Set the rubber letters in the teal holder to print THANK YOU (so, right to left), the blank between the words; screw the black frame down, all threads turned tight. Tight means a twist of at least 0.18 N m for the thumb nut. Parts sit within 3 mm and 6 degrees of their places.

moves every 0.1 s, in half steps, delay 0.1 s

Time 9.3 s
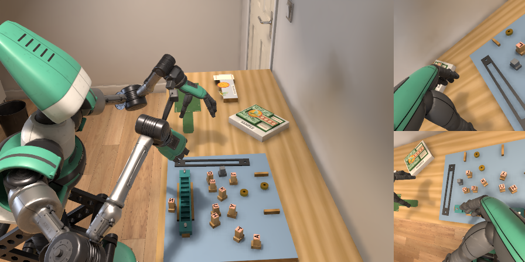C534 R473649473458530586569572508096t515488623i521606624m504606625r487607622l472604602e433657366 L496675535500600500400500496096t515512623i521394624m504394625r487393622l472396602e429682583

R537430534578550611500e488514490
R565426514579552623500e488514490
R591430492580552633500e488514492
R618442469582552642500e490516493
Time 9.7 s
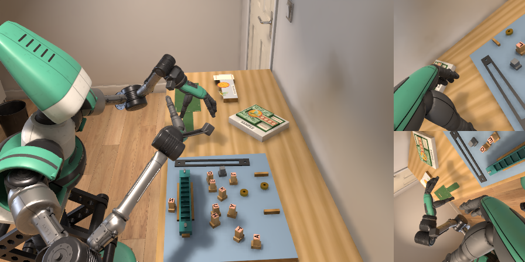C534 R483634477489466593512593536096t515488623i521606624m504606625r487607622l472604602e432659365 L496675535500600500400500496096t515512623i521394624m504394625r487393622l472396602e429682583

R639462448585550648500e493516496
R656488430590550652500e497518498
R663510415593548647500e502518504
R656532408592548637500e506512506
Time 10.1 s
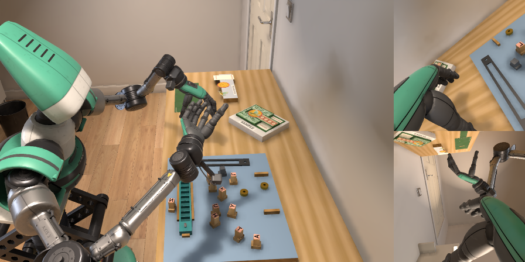C534 R515627465568450554459536584096t515488623i521606624m504606625r487607622l472604602e431661364 L496675535500600500400500496096t515512623i521394624m504394625r487393622l472396602e429682583

R641548405589550623500
R622556408582552608500
R605558413572554595500
R582558418564554585500
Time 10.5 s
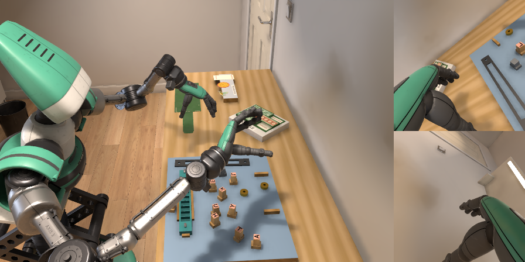C534 R544639445599506509494457590096t515488623i521606624m504606625r487607622l472604602e433663366 L496675535500600500400500496096t515512623i521394624m504394625r487393622l472396602e429682583

R560564427558552579500
R541570434555552574500
R523572443549550571500e521488519
R505570453546548566500e520484518
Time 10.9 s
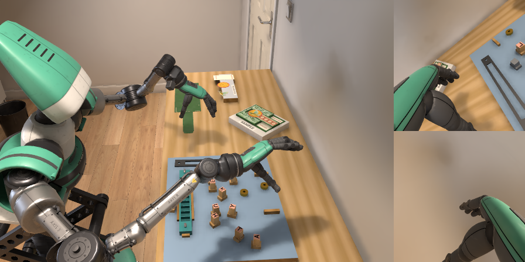C534 R555657429576564488558440555096t515488623i521606624m504606625r487607622l472604602e438660371 L496675535500600500400500496096t515512623i521394624m504394625r487393622l472396602e429682583

R491566463539546561500e516482515
R480560472534544558500e517484518
R471554479530540553500e517484518
R466546483526536548500e511486512
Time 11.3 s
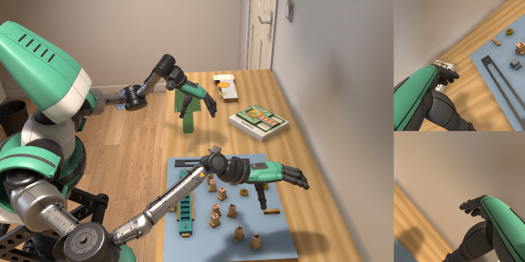C534 R550671422540591490591462519096t515488623i521606624m504606625r487607622l472604602e441657374 L496675535500600500400500496096t515512623i521394624m504394625r487393622l472396602e429682583

R463540488521532545500e511488512
R465532491517528540500e511490512
R467522495513524532500e508488510
R471516498509520527500
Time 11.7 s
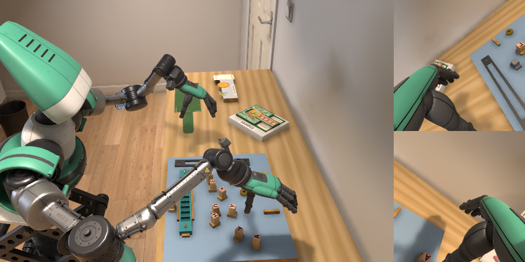C534 R543677421515599496599485498096t515488623i521606624m504606625r487607622l472604602e443655376 L496675535500600500400500496096t515512623i521394624m504394625r487393622l472396602e429682583

R475510498507516522500
R481508500506512516500
R488504500503506509500
hold
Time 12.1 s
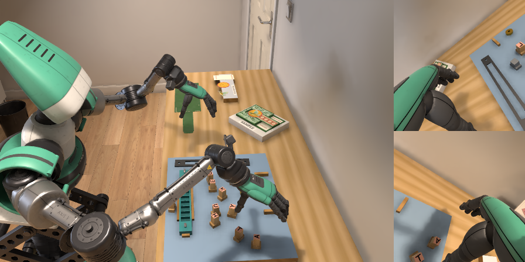C534 R537680420500600500599500487096t515488623i521606624m504606625r487607622l472604602e444654377 L496675535500600500400500496096t515512623i521394624m504394625r487393622l472396602e429682583

hold
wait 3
Ri499500500m500496500
Ri498500500m500476497r500484501l500495502
Ri496500500m501449480r500456492l502471507
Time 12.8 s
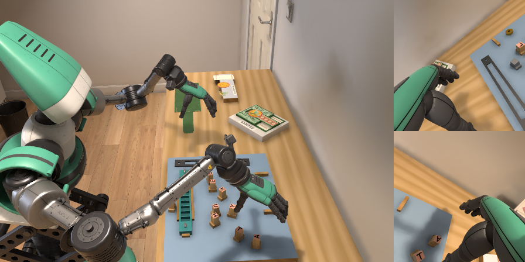C534 R537680420500600500599500487096t515488623i521606624m504604625r487606622l472604602e444654377 L496675535500600500400500496096t515512623i521394624m504394625r487393622l472396602e429682583

Ri495500500m502445456r502438465l506442491
Rm502466456r503452448l507442463
Rm501488473r502478457l505467455
Rr501496480l501493467
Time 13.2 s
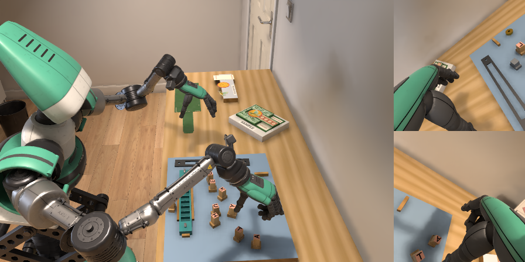C534 R537680420500600500599500487072t515488623i516604624m506545581r490540580l479540582e444654377 L496675535500600500400500496096t515512623i521394624m504394625r487393622l472396602e429682583

Rm500499495r500500495l500500489
R498502499t500501500i500498500r500501496l500500495
R497520501t500507501i500493501
R497544501t500512501i500488500
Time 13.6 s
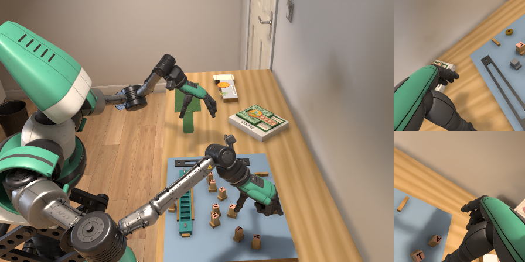C534 R537680420500600500599500487070t515488623i515603625m506544575r490540569l479539562e444654377 L496675535500600500400500496096t515512623i521394624m504394625r487393622l472396602e429682583

R500568500t500515501i500492499
R500580500t500513500e493524493
R498574499t500513500i500494499
R498556499t500513500i500489500
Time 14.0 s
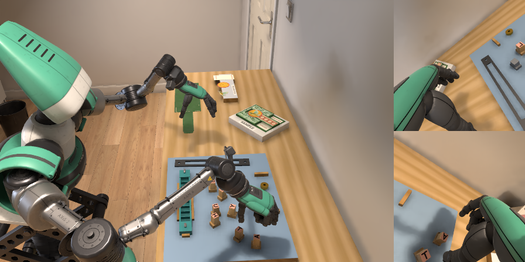C534 R537694420500600500599500487047t515505624i515590625m506544574r490540566l478539560e442659375 L496675535500600500400500496096t515512623i521394624m504394625r487393622l472396602e429681583

R497532501t500513500i500487500
Rt500510500i500487500
Rt500509500i500488500
Rt500498500i500499500
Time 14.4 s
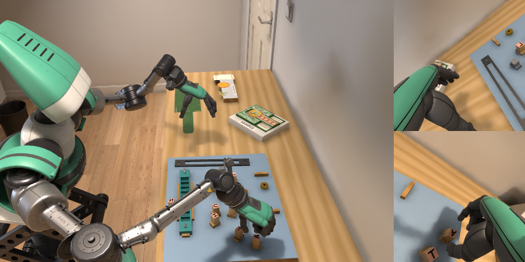C534 R537700420500600500599500487025t515520624i515574625m506544574r490540566l478539560e442661375 L496675535500600500400500496096t515512623i521394624m504394625r487393622l472396602e429681583

Rt501508498i501491498m500500499r500500498l501500498
R500500500t500501500i500497500m500499500r500500499l501500500
Rt499503500r500500501
Rt499501500i499500500m500500501r500500501
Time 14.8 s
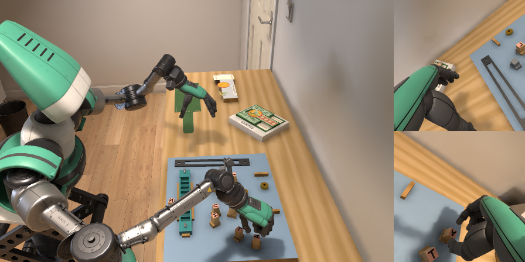C534 R537700420500600500599500487016t516524624i516567624m506544573r490540565l479539559e442661375 L496675535500600500400500496096t515512623i521394624m504394625r487393622l472396602e429681583

Rt499499500i499501500
Rt500503500i500497500
Rt501511498i501489498m500500497r500500497l500500498
R499514497t502519496i503481495l500500497
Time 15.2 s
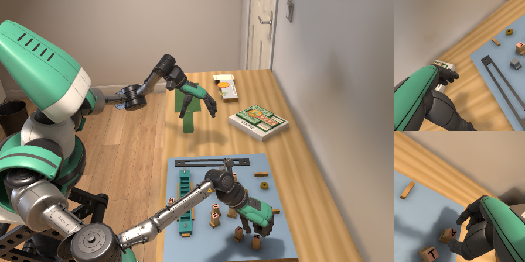C534 R537700420500600500599500487015t515525624i515567625m506543574r490540566l479539560e442661375 L496675535500600500400500496096t515512623i521394624m504394625r487393622l472396602e429681583

R500530493499498502500t500498501i499503501m500500501r500500501l500500501
R500540493r500500502l500500502
R501534496
R498522499i499505500
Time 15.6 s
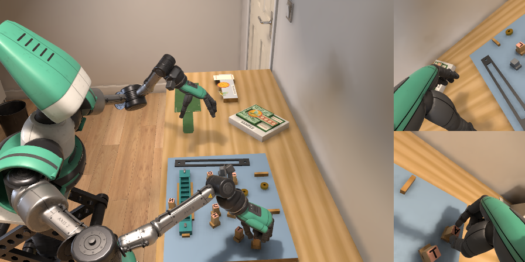C534 R537706419499600500599501488014t515527625i515567626m506543574r490540566l479539560e442663375 L496675535500600500400500496096t515512623i521394624m504394625r487393622l472396602e429681583

hold
R500498500i500501500
hold
hold
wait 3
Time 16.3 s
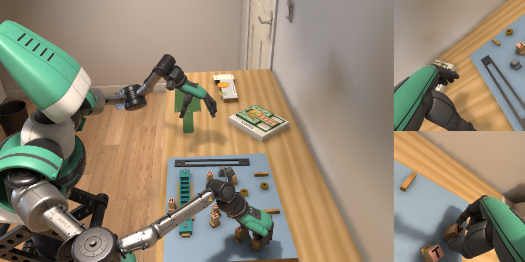C534 R537707419499600500599500488016t515525625i515569626m506543575r490540566l479539560e442664375 L496675535500600500400500496096t515512623i521394624m504394625r487393622l472396602e429681583

hold
R500498500t500506500i500495500
Ri500494500
Rt500506500i500494500
Rt500506500i500494500
Rt500505500i501494500
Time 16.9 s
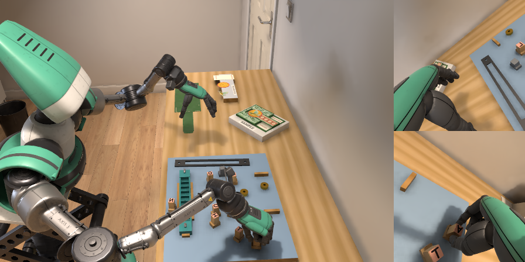C534 R537707419499600500599500488007t515531625i515563626m506543575r490540566l479539560e442664375 L496675535500600500400500496096t515512623i521394624m504394625r487393622l472396602e429681583

Rt500502499i500497499
Rt500506498i501493498m500500498r500500499l500500499
Rt501511496i502489496m500500497r500500497l501500497
R497490501500496500500i502490497
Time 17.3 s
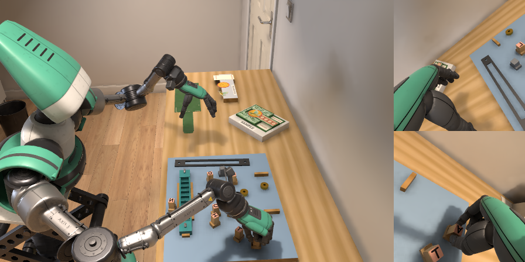C534 R537707419499600500599500488006t515532625i515561626m506544574r490540566l478539559e442664375 L496675535500600500400500496096t515512623i521394624m504394625r487393622l472396602e429681583

R492466505500488500500t501512497i502489497m500500497r500500497l501501497
R485442509500474500500m500500497r500500497l501500497
R474432519500454500500m500500497r500500497l501500498
R466440523500436500500i501489496m500500497r500500497l500500498e479480477
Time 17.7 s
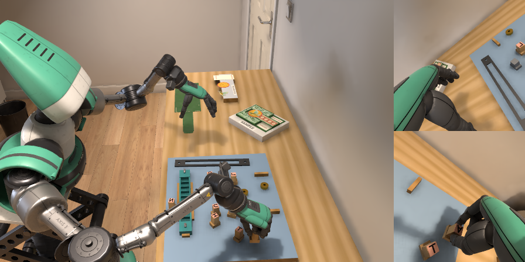C534 R535700420499600499600501500005t515533625i516561626m506544570r490540562l479539555e441662374 L496675535500600500400500496096t515512623i521394624m504394625r487393622l472396602e429681583

R461462527501428498500
R459482526500428500500m500500497r500501497l500500498
R459496526500428500500
R461500527502426501500m500500497r500501498l500501498
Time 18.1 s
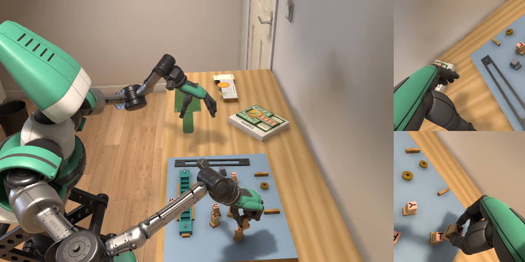C534 R527693427500600499585500553005t515533625i515561626m506544566r490540558l479539553e436660369 L496675535500600500400500496096t515512623i521394624m504394625r487393622l472396602e429682583

R461502527502426501500
R461500527502428501500t502511497m500501497r499501499
R461502527499428502500
R461500527499428502500r500501499l500501499e520500518
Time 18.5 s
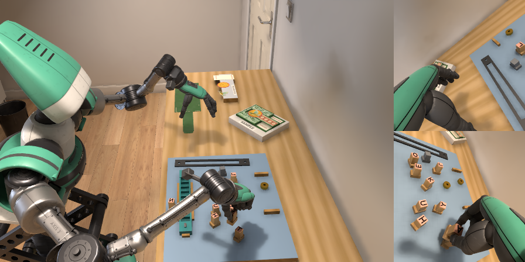C534 R519693432500600499549500587005t515533625i515561625m506545563r490541557l478541552e438663370 L496675535500600500400500496096t515512623i521394624m504394625r487393622l472396602e429682583

R460500529500426500500
R460500529500426500500
R460500529502426501500r499501499
R461500527499428502500
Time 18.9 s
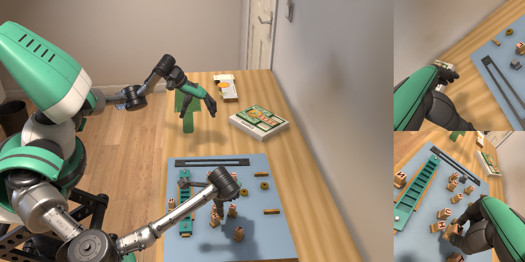C534 R511693437501600500500500600005t516533625i515561625m506545563r490542556l478541551e442664375 L496675535500600500400500496096t515512623i521394624m504394625r487393622l472396602e429682583

R461500527499428502500
R461502527500428500500
R460504529500426500500e527496539
R458508528500426500500
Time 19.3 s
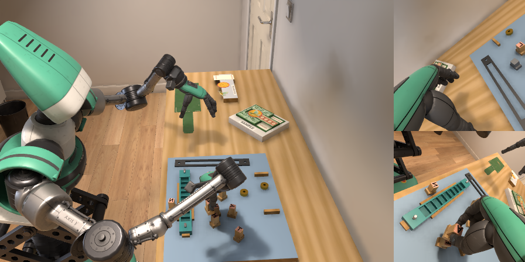C534 R504693442500600500457500590005t516533625i515561625m506545563r489542556l478541551e447664381 L496675535500600500400500496096t515512623i521394624m504394625r487393622l472396602e429682583

R460510529499428502500
R461516527499428502500e523498541
R461518527500428500500e520480535
R461514527500430500500e516466530
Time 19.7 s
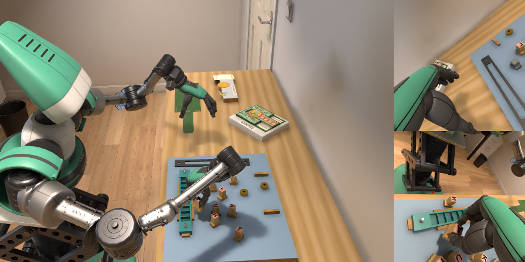C534 R496696447500600500418500557005t516533625i515561625m506545563r489542556l478541551e452664389 L496675535500600500400500496096t515512623i521394624m504394625r487393622l472396602e429682583

R465512525500438500500e514462526
R470512521500446500500e512464525
R474512519500452500500e511464524
R477508516500458500500e507464522
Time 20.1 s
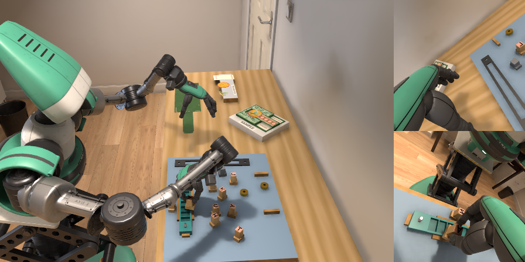C534 R488699452500600500401500515005t516533625i515561625m506545563r489542556l478541551e455655396 L496675535500600500400500496096t515512623i521394624m504394625r487393622l472396602e429682583

R480508513500464500500e507470519
R485504509500474500500e506478516
R491502506499486502500e502488508
hold
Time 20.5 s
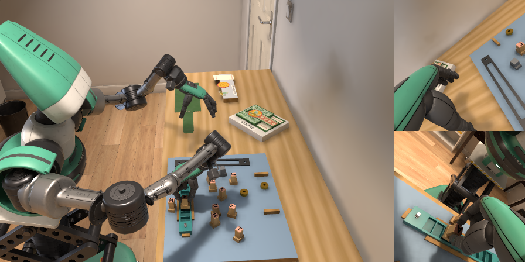C534 R485700454500600500400500496005t516533625i515561625m506545563r489542556l478541551e455651398 L496675535500600500400500496096t515512623i521394624m504394625r487393622l472396602e429682583

hold
hold
hold
R497502501503500499500
R499506502
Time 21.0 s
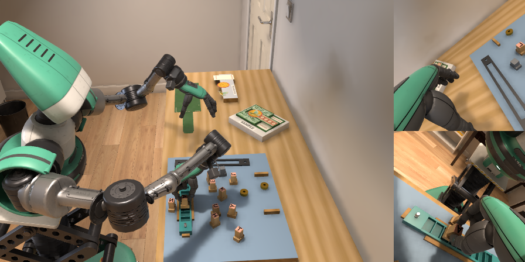C534 R485700455500600500400500496005t516533625i515561625m506545563r489542556l478541551e456651399 L496675535500600500400500496096t515512623i521394624m504394625r487393622l472396602e429682583

R499510502503500499500
R500512500
R498512499
R500510500
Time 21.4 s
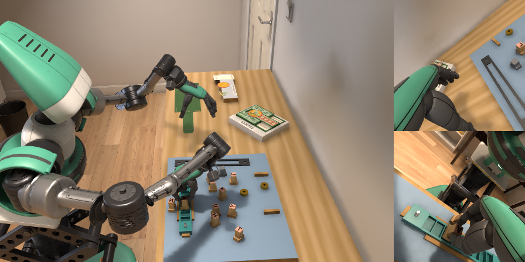C534 R485702455500600501400500496005t516533625i515561625m506545563r489542556l478541551e456652398 L496675535500600500400500496096t515512623i521394624m504394625r487393622l472396602e429682583

R500510500
R500512500
R498512499t500511497r500501500
R498510499
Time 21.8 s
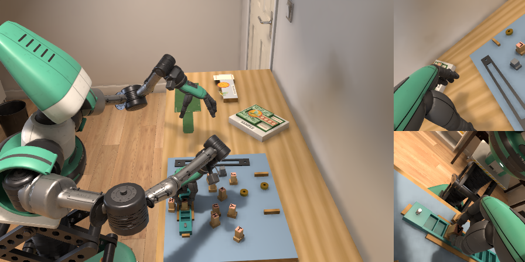C534 R485705455500600501400500496005t516533625i515561625m506545563r489542556l478541551e456653398 L496675535500600500400500496096t515512623i521394624m504394625r487393622l472396602e429682583

R498506499
hold
R500498500
hold
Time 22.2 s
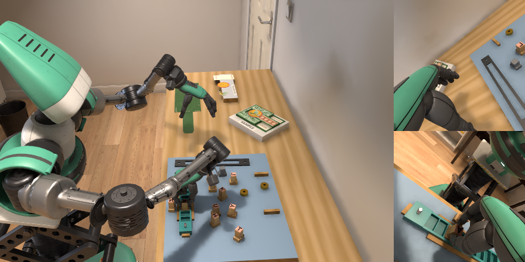C534 R485706455500600501400500496005t515533625i515561625m506545563r490543556l478541551e456653398 L496675535500600500400500496096t515512623i521394624m504394625r487393622l472396602e429682583

hold
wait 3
Rt501506498i501494498
Rt500501500i500499500
Rt500499500i500501500
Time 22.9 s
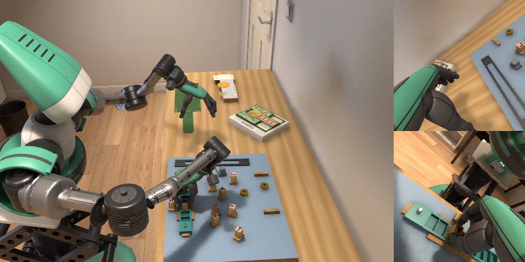C534 R485706455500600501400500496006t515532625i515561625m506545563r490543556l478541551e456653398 L496675535500600500400500496096t515512623i521394624m504394625r487393622l472396602e429682583

Rt500498500i500501500
Rt500498500i500502500
Rt500497500i500503500
Rt500494500i499506500m500500502r500499502l500499501
Rt500495500m500499507r500498506l501498505
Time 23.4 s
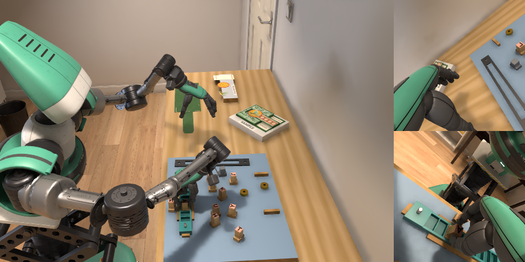C534 R485706455500600501400500496011t515529625i515564626m506545563r490543556l478541551e456653398 L496675535500600500400500496096t515512623i521394624m504394625r487393622l472396602e429682583

Ri500503500m500499505r500499504l500499504
Rm500497505r501497504l500499503
Rm500498504r500498504l500500502
Rt501500500
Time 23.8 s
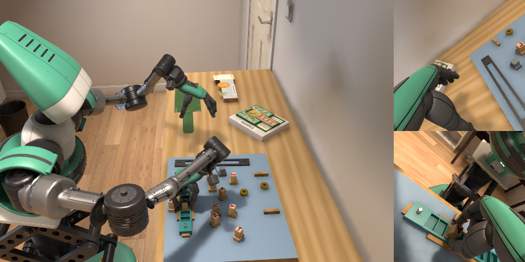C534 R485706455500600501400500496016t515525625i515569626m507543569r490541561l478540555e456653398 L496675535500600500400500496096t515512623i521394624m504394625r487393622l472396602e429682583

R498490499m500500502r500500502l501500502
R498466499m500501502r500500502
R504444498500508500500r500501502l500500502e497460501
R515430491500524500500l500500502e493450496
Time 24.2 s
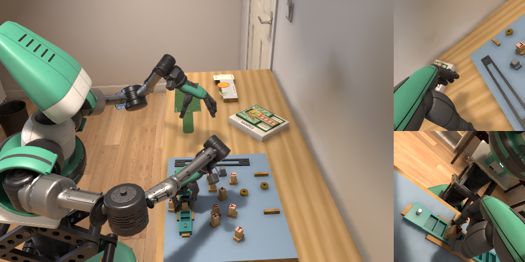C534 R485703455500600501400500496016t515525625i515569626m507542572r490539565l479539557e455652398 L496675535500600500400500496096t515512623i521394624m504394625r487393622l472396602e429682583

R526438481500542500500m500501501
R534466474499558502500
R539492470499566502500m500501501
R543502471500568500500
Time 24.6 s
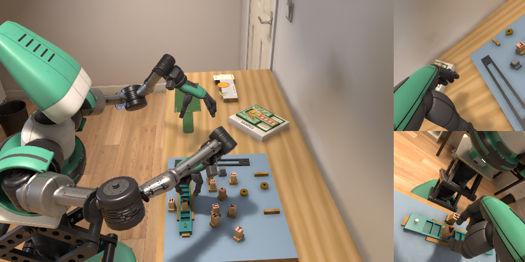C534 R489692452500600501402500521016t515525625i515569626m507543573r490540566l478539559e454646395 L496675535500600500400500496096t515512623i521394624m504394625r487393622l472396602e429682583

R543502471500568500500
R540502471500570500500
R540502469500570500500
R540502469500568500500e476500460
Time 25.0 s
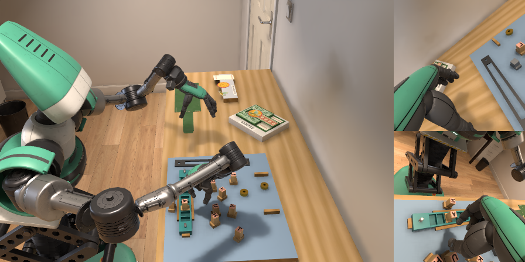C534 R498692446500600500423500564017t515525625i515569626m507543574r490540566l478539559e451648388 L496675535500600500400500496096t515512623i521394624m504394625r487393622l472396602e429682583

R541502470500568500500e475496462
R540502471498568499500e474494464
R540500471498568499500e472496465
R541498470501568498500e474498466
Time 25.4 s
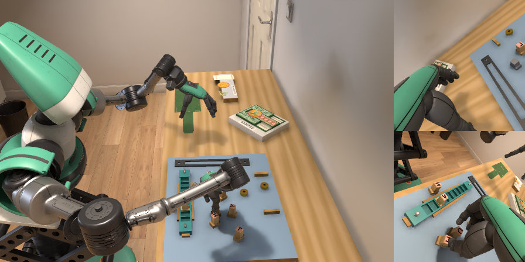C534 R506693440500600500462500592017t515525625i515569626m507543574r490540566l478539559e446648381 L496675535500600500400500496096t515512623i521394624m504394625r487393622l472396602e429682583

R540502469501568498500e473496468
R541504470500568500500
R540500471500568500500
R539504473500570500500
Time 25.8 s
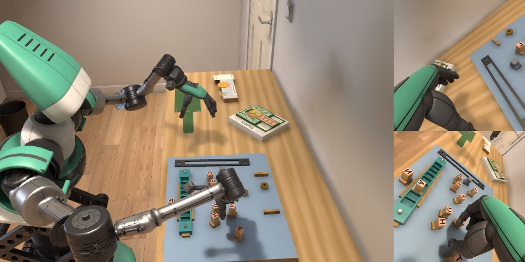C534 R515693434500600500509500600017t515525625i515569626m507543574r490540566l478539559e441647375 L496675535500600500400500496096t515512623i521394624m504394625r487393622l472396602e429681583

R537504472500566500500
R535508475500560500500e484486487
R528518480500548500500
R519528486499532497500
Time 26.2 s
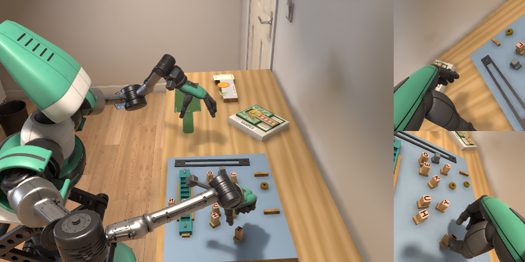C534 R523695429499600500552500586017t515525625i515569626m507543574r490540566l478539559e437646371 L496675535500600500400500496096t515512623i521394624m504394625r487393622l472396602e429682583

R509528494498516499500
R502518497500506500500
R500504500500502500500
hold
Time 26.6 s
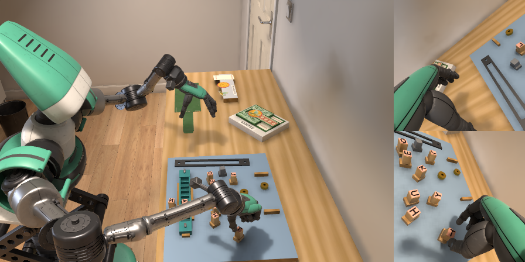C534 R525700427499600500564500576017t515525625i515569626m507543574r490540566l478539559e437646370 L496675535500600500400500496096t515512623i521394624m504394625r487393622l472396602e429682583

hold
R500518500
R502534501
R502540501
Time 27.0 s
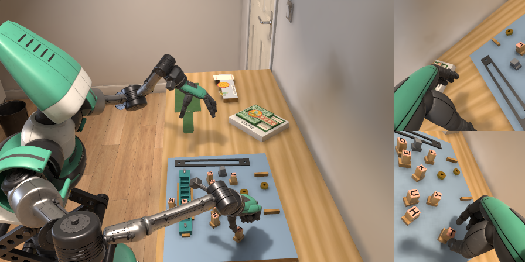C534 R525700427500600500565500576017t515525625i515569626m507543574r490540566l478539559e437646370 L496675535500600500400500496096t515512623i521394624m504394625r487393622l472396602e429682583

R500530500
R498516499
R498506499
hold
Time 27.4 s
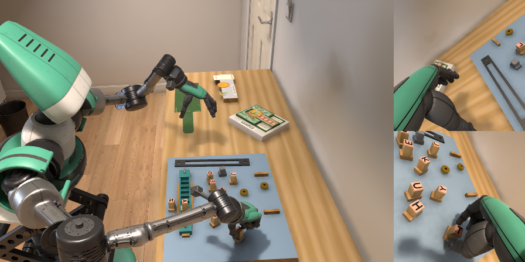C534 R526707427500600500565500576017t515525625i515569626m507543574r490540566l478539559e437649370 L496675535500600500400500496096t515512623i521394624m504394625r487393622l472396602e429682583

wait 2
Rt500507500i500494500
hold
Ri500493500
Rt500506500i501493500
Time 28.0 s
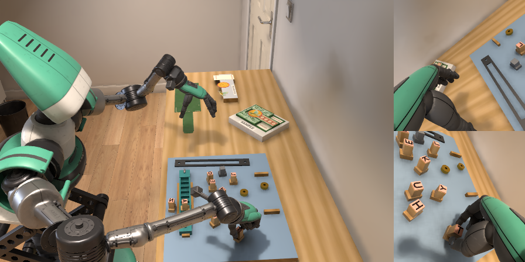C534 R526707427500600500565500576010t515529625i515565626m507543574r490540566l478539559e437649370 L496675535500600500400500496096t515512623i521394624m504394625r487393622l472396602e429682583

Rt500506500i501493500
Rt500504499i501496499
Rt500508497i501492497m500500498r500500498l501500499
Rt501511496i502489496m500500497r500500497l501500497
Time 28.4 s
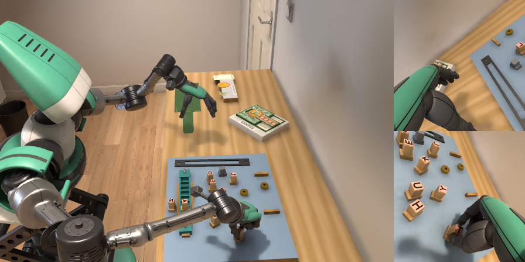C534 R526707427500600500565500576006t515532626i516561627m507544574r490540566l478539559e437649370 L496675535500600500400500496096t515512623i521394624m504394625r487393622l472396602e429682583

R493488503500502500500i501489496m500500497
R482464510500510500500t501512496i502488496m500500497r500500497e483476489
R459444519501524498500m500500497r500500497l501500498e465460477
R430436531500540500500t501512497m500500497l501501498
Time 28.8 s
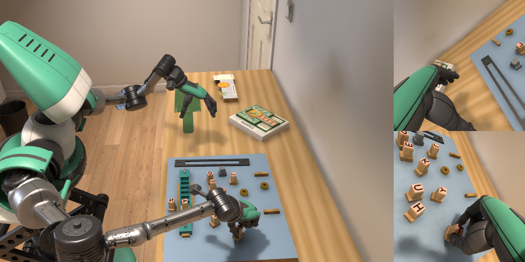C534 R524705427500600500567500575005t515532625i516560626m507544571r490540563l479540556e436647369 L496675535500600500400500496096t515512623i521394624m504394625r487393622l472396602e429682583

R408442538500552500500m500500497r500500497l500500498
R397460545501558503500m500500497l500500498
R402482544501558503500m500500497r500501497l500500498
R413502539501552503500
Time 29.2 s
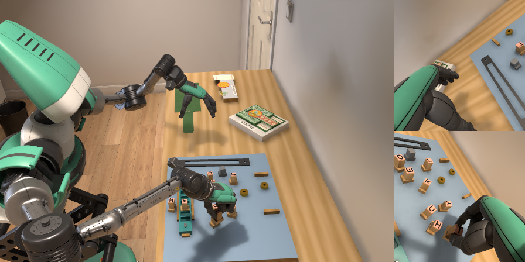C534 R508694434500600500587500549005t515532625i516560626m507544567r490540560l479540554e426640363 L495675535500600500400500496096t515512623i521394624m504394625r487393622l472396602e429682583

R423514533501546503500m500500497r500501498l500501498e494484501
R430520531501542503500
R440524526499536502500m500501498r500501498
R456530519499526502500
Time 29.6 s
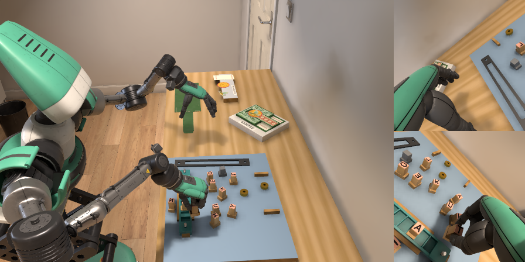C534 R490696441500600500599500515005t515532625i516560626m507544563r490541557l478541551e425636363 L496675535500600500400500496096t515512623i521394624m504394625r487393622l472396602e429682583

R473526511500516500500
R488514504t502512496r499502499l500501500
R496504499501502503500
hold
